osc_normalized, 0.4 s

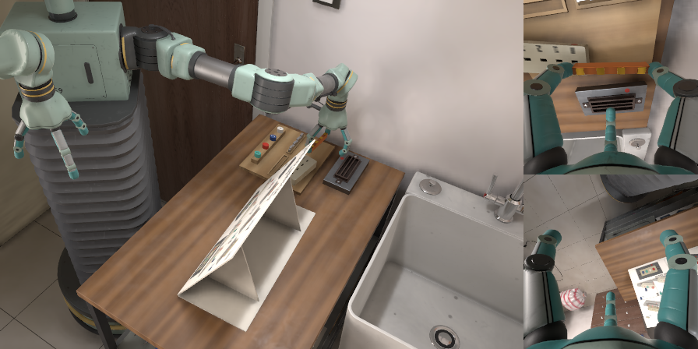R 383 23 1175, 0 0 -100, 0 100 0, 142, tips 0 -82 147, 71 41 147, -71 41 147. L 121 726 932, -1 0 -100, -97 25 1, 104, tips 0 64 147, 55 -32 146, -45 -26 147. Base. Camera 1175 326 1853, -71 13 -70, 13 99 6

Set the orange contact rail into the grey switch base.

[-0.001, -0.002, 0.000, 0.000, 0.000, 0.000, -1.00, 0.000, 0.000, 0.000, 0.000, 0.000, 0.000, 0.000, 0.000, 0.000, 0.333, 0.389, -0.025, -0.005, -0.002, 0.074, -0.25, 0.000, 0.000, 0.000, 0.000, 0.000, 0.000, 0.000, 0.000, 0.000, 0.000, 0.000, 0.000]
